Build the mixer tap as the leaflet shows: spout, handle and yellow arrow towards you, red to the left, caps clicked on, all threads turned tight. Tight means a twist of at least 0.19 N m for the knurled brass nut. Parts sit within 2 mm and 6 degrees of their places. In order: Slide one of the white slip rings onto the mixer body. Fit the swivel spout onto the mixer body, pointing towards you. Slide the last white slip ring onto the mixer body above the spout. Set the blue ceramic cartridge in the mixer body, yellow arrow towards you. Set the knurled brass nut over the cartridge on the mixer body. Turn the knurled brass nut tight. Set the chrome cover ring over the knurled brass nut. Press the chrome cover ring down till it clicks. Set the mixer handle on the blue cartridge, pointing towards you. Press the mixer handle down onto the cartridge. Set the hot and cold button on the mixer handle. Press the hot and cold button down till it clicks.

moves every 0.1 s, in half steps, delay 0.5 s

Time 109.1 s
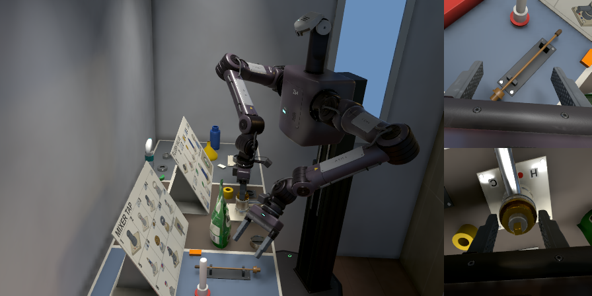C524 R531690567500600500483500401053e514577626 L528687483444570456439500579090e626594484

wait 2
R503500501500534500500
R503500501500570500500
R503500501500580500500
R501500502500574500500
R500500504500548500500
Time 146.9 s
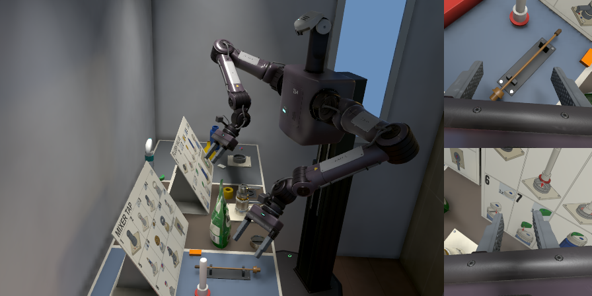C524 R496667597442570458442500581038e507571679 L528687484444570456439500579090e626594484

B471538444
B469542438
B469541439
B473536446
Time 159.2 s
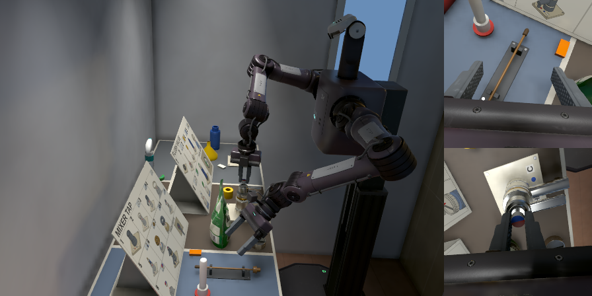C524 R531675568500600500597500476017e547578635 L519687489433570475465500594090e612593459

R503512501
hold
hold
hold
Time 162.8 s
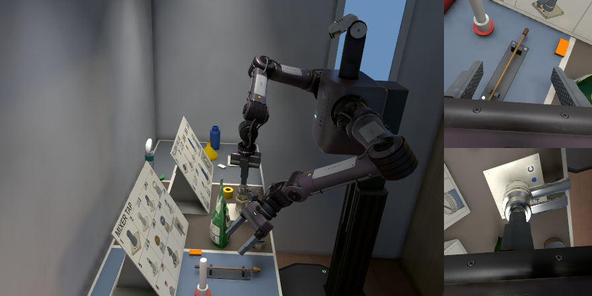C524 R531676567499600499597500477000e546579634 L519687489433570475465500594090e612594459

hold
R499480503
R500456504500498500500
R501444508504484500500
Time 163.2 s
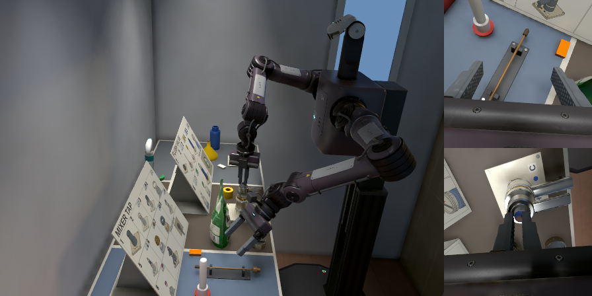C524 R531676567500600500597500478003e547579634 L518687488434571475465500594090e612594459

R500450515508466499500
R496466521514450499500
R491484527518438501500
R489494530519434503500
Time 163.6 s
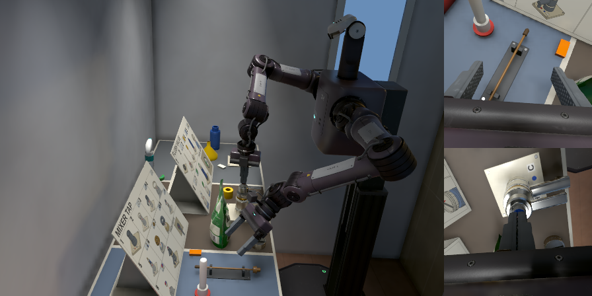C524 R530673567500600500597500478000e547578634 L518687489434571475465500594090e612594459

R489498530517434506540
R488500529516434509540
R489502526517434510540e520468481
R487502522515432511540e522464489
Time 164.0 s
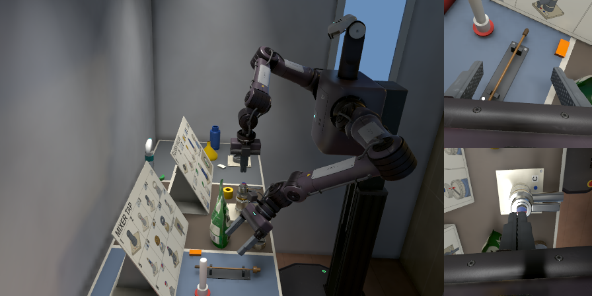C524 R529664570499600508600500508000e550570633 L519687489433570475465500594090e612593459

R487504520514432514540
R487504520510434515540
R488504518509434516540
R489504515505434517540
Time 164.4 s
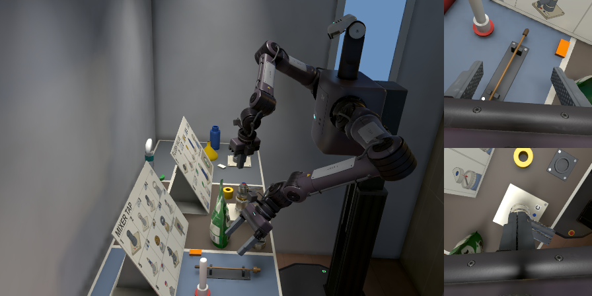C524 R526663576487598518583501556003e553564629 L519687489433570475465500594090e612593459

R489504515503434518500
R489504515501434519500e511472539
R491504514501434519500e512474545
R492502512497434519500e507482560
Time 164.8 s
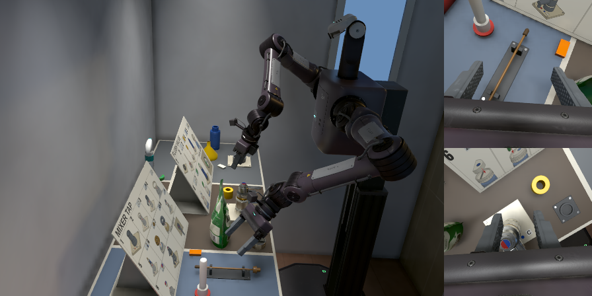C524 R523664581468593516544500590040e557557628 L519687489433570475465500594090e612593459

R494502511494432517500e495500590
R494502513493432516500e490518616
R495506515491432514500e499524615
R496502517488434513500e505534619
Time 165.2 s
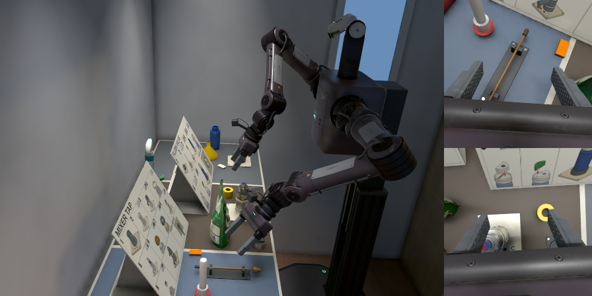C524 R520664584451587497494500600080e559551636 L519687489433570475465500594090e612593459

R498498516488436513500e508554628
R499496518487446512500e515562617
R499498518490458508500e517558590
R497498510495476504500e510534548
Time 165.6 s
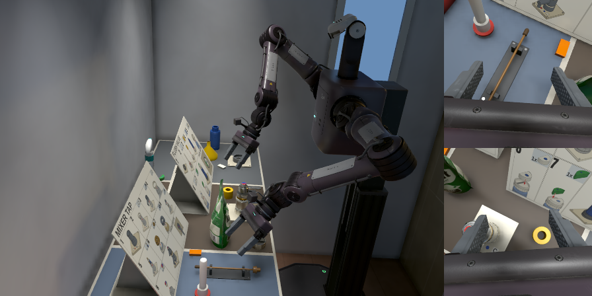C524 R518665586450580467445500584080e559551654 L519687489434571475465500594090e612593459

R501500502
hold
hold
hold
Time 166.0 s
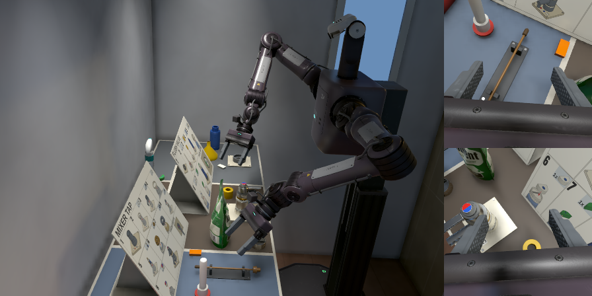C524 R517664590463572441415500553080e561561680 L519687489433570475465500594090e612593459

hold
hold
hold
hold
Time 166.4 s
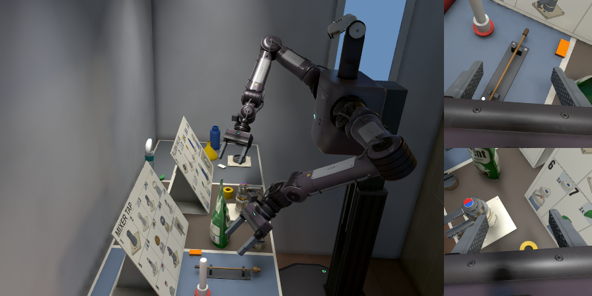C524 R517664590467571438412500547080e562565686 L519687489433570475465500594090e612593459

hold
hold
hold
hold
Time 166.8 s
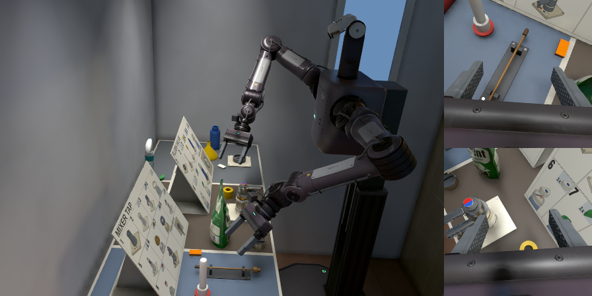C524 R517664590467571438412500547080e562565686 L519687489433570475465500594090e612593459

hold
hold
hold
hold
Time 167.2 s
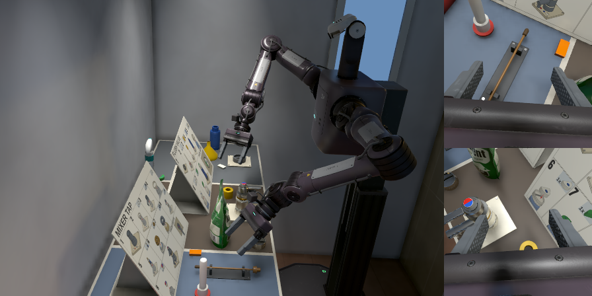C524 R517664590467571438412500547080e562565686 L519687489433570475465500594090e612593459

done
